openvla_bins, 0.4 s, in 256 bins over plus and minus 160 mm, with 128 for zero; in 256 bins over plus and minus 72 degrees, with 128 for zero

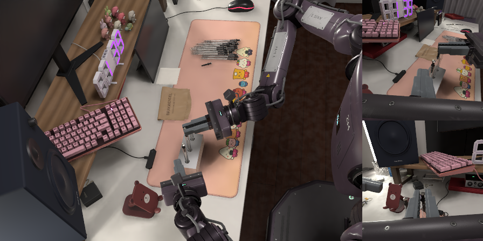R 18 25 1079, -95 31 7, -22 -79 57, 9. L -9 123 1015, -16 -56 82, 97 -26 2, 0. Base. Camera 1837, -13 -55 -82

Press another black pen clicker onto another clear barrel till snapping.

130 131 133 128 128 128 0 128 128 128 128 128 128 0 128 128 128
